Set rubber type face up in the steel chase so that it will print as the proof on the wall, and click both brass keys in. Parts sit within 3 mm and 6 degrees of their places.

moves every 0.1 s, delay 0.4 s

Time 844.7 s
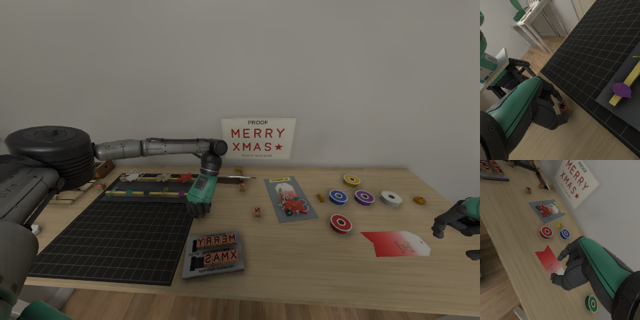C536 R606586292500600500454500589018t515524624i516570626m506544574r490540566l478539560e622539188 L464612338500600500545500589015t515473624i515431625m507456574r490460566l478461559e418539311 E517529

Lt501494498i501506498m500500498r500500498l501500499
L500499500t501490497i501510497m500500497r500500497l501500497
L500494500t501489497
L500488499500499499500m500500497r500500497
L501482492500497499500m500500497r500500497l501500498e492490496
L502478482501493500500m500500497l501500498
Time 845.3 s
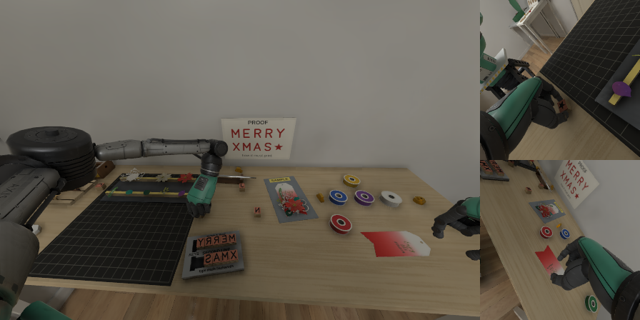C536 R606586292500600500454500589018t515524624i516570626m506544574r490540566l478539560e622539188 L464613338500600500546500589011t515471624i516434625m507456574r490460565l479461559e418540311 E517529

L504479466503485499500m500500497r500500497l500500498
L505482452504477498500m500500497l500500498
L506488443505472498500
L507493440505471499500m500500497r500499498l500499498e464499473
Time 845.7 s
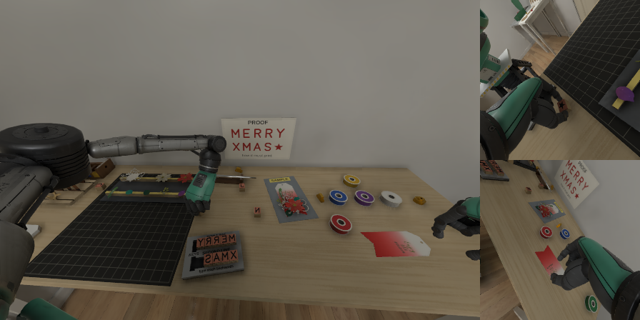C536 R606586292500600500454500589018t515524624i516570626m506544574r490540566l478539560e622539188 L464608336500600500543499590010t515470624i515434625m507456570r490460562l479460556e416538310 E517529

L507499444504475499500e470500475
L506503453503481499500e479502480
L504507467501488500500m500499498r500499498l500499499
L502508479
